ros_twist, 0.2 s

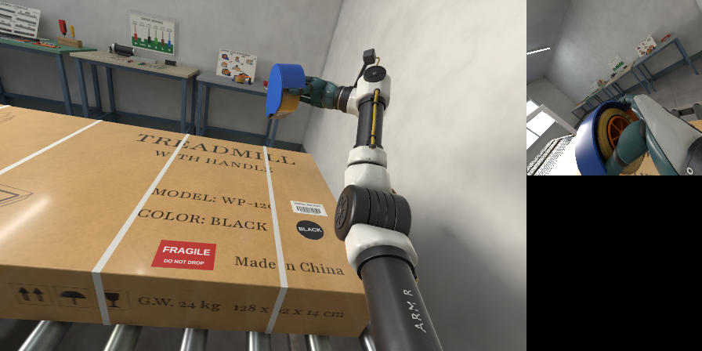R 674 -580 302, 62 77 -15, 78 -62 6, 96, tips 16 -22 117, 21 111 119, 4 114 120, -13 119 114, -28 112 97. Base. Head -42 16. Camera 209 -69 384, 60 -64 -47, -64 -74 19

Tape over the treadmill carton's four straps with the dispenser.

twist: {linear: {x: 0.000, y: 0.000, z: 0.000}, angular: {x: 0.00, y: 0.00, z: 0.00}}
gripper: {position: 0.096}
thumb: {thumb_x: 0.000, thumb_y: 0.000, thumb_z: 0.000}
index: {index_x: 0.000, index_y: 0.000, index_z: 0.000}
middle: {middle_x: 0.000, middle_y: 0.000, middle_z: 0.000}
ring: {ring_x: 0.000, ring_y: 0.000, ring_z: 0.000}
little: {little_x: 0.000, little_y: 0.000, little_z: 0.000}
cmd_vel: {linear: {x: 0.016, y: -0.023}, angular: {z: 0.17}}
head: {pan: 0.00, tilt: 0.00}
